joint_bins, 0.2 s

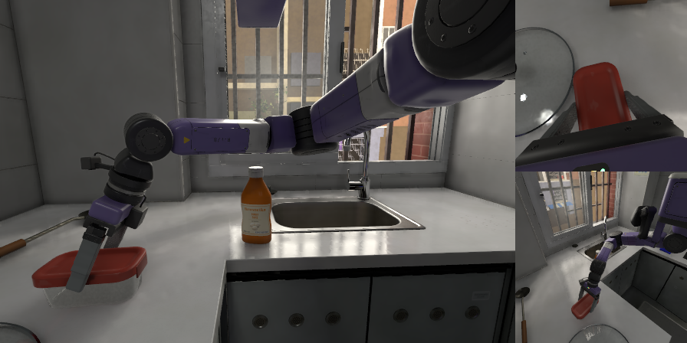R joints -5 75 -95 112 -117 68 26, 546 503 60, -2 44 -90, 100 5 0, 97. Torso joints 363. Camera 120 217 307, 98 -4 -18, -4 -100 -1

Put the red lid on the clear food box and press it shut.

128 128 128 128 127 128 128 201 128
